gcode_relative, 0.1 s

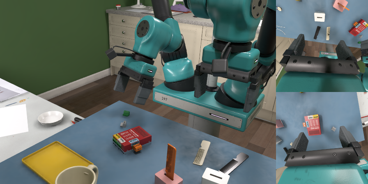R 637 8 143, 41 -12 -90, -27 -96 1, 94. L 686 302 241, 0 0 -100, 0 -100 0, 94. Camera 1186 463 478, -72 -55 -42, -61 79 1

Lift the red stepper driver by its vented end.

T1 G91 G1 X-0.1 Y14.3 Z-13.2 A-0.3 B-0.9 C-0.8 S94.0
